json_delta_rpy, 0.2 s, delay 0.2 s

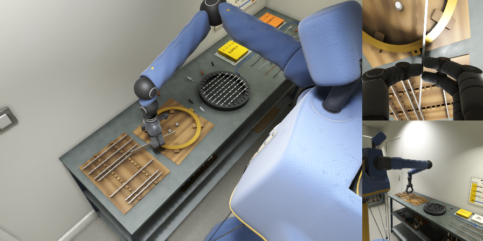R 641 53 90, 0 0 -100, -94 34 0, 0, tips 0 -11 159, 15 9 160, -15 9 160. Camera 45 555 1233, 40 -47 -79, -76 -65 0

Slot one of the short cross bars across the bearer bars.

{"arm": {"position": {"x": -2.3, "y": -47.2, "z": 0.2}, "rotation": {"roll": 0.0, "pitch": 0.1, "yaw": -5.5}}}
